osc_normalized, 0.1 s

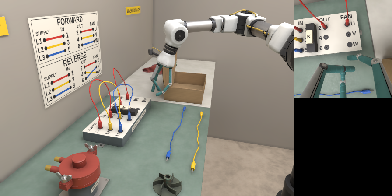R 576 -337 111, 33 2 -94, -56 -80 -22, 34, tips 0 31 183, 17 10 200, -17 10 200. Base. Camera 313 638 514, 27 -88 -40, -96 -29 0

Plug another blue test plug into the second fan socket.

[-0.099, -0.049, -0.039, -0.122, 0.100, 0.093, 0.61, 0.000, 0.000, 0.000, 0.000, 0.000, 0.000, 0.000, 0.000, 0.000, 0.000, 0.000, 0.000]
